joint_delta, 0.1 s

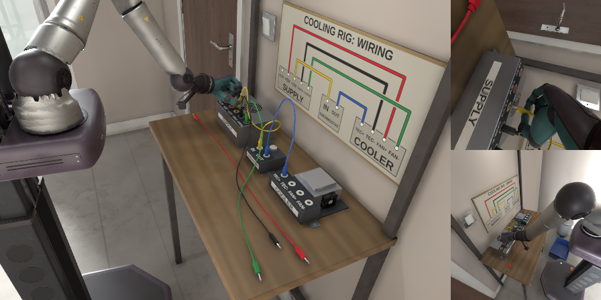R joints -61 61 -31 108 20 -41 -48, 587 250 121, 77 -38 -50, 44 90 0, 0, tips 19 35 105, 19 56 108, 6 45 63, -10 43 56, -22 42 51. Torso joints 816. Base. Camera 269 -743 660, 20 79 -58, 97 -25 0

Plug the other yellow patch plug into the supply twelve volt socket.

R501506502497503497501499t502517490i502483489m500500500r500500500l500500500 B500500500
